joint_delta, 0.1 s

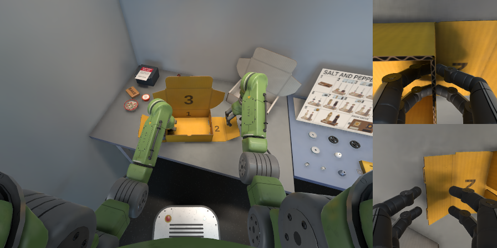R joints 7 3 54 52 126 141 28, 544 -252 73, 0 0 -100, -1 100 0, 42, tips 19 -28 147, 18 30 146, -18 30 147, -18 -30 147. L joints -14 -13 52 65 30 -107 -44, 542 100 19, 30 0 -96, 3 100 1, 0, tips 18 6 142, 18 -8 142, -18 -7 140, -18 7 140. Torso joints 700. Base. Head 0 57. Camera 98 -1 734, 55 0 -84, 0 -100 0

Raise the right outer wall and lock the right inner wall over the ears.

R506515448511536449531480t500510500i500489500m500490500r500510500 L501502480495488528486500t500495499i500515494m500512494r500488495 T499 B500500500
